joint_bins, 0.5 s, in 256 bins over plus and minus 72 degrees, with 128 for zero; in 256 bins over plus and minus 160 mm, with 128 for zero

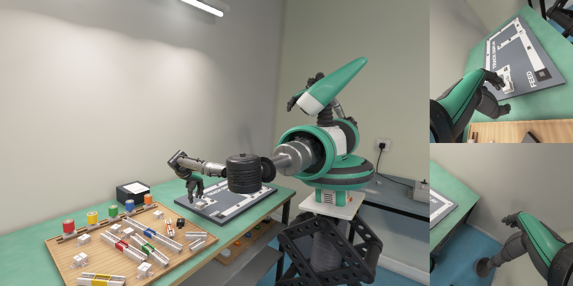R joints 131 88 -63 111 -81 112 -156, 329 -399 1266, 0 0 -100, 100 0 0, 96, tips 15 -12 123, 21 106 124, 4 106 125, -13 107 122, -28 104 102. L joints 70 85 -70 97 123 -68 -73, 436 364 905, 0 -1 -100, -26 97 -1, 43, tips 15 -18 124, 24 -76 126, 7 -76 125, -10 -40 66, -22 -39 59. Torso joints 239. Base. Camera -229 1015 1351, 64 -74 -21, -75 -66 3

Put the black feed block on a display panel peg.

128 128 128 128 128 128 128 255 128 128 128 128 128 128 128 128 128 128 128 128 128 128 128 122 147 125 129 134 145 138 116 128 128 128 128 128 128 128 128 128 128 128 128 128 128 128 128 128 128 128
